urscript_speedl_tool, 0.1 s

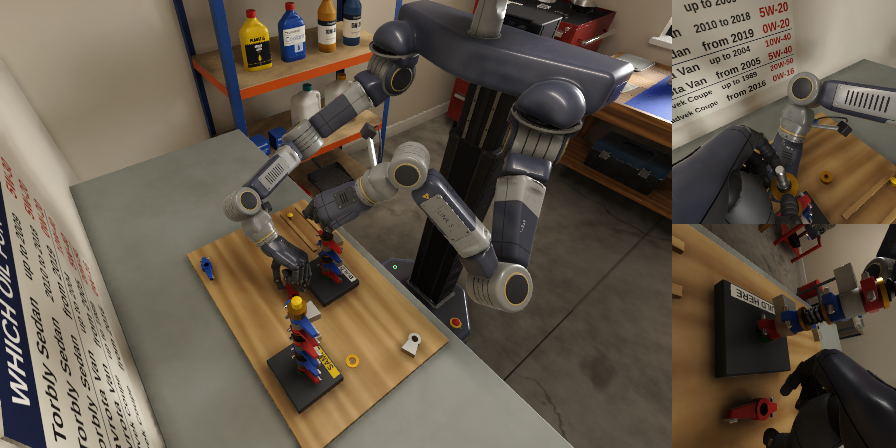R -100 747 511, -5 91 -40, 99 0 -12, 24, tips 15 20 124, 15 74 125, 6 43 74, -10 40 65, -21 39 59. L -15 551 564, -18 88 43, 92 0 38, 13, tips 17 -26 107, 17 -65 108, 6 -44 68, -10 -42 60, -22 -40 54. Base. Camera 808, 1 72 70, 100 -1 0

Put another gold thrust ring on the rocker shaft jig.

speedl(in_tool([0.014, 0.006, 0.078, 0.00, 0.00, 0.00]), a=5) # right
rq_move(191) # right
set_thumb([0.000, 0.000, 0.000]) # right
set_index([0.000, 0.000, 0.000]) # right
set_middle([0.000, 0.000, 0.000]) # right
set_ring([0.000, 0.000, 0.000]) # right
set_little([0.000, 0.000, 0.000]) # right
speedl(in_tool([-0.058, 0.000, 0.111, 0.00, 0.00, 0.00]), a=5) # left
rq_move(228) # left
set_thumb([0.000, 0.000, 0.000]) # left
set_index([0.000, 0.000, 0.000]) # left
set_middle([0.000, 0.000, 0.000]) # left
set_ring([0.000, 0.000, 0.000]) # left
set_little([0.000, 0.000, 0.000]) # left
set_base([0.000, 0.000, 0.00])
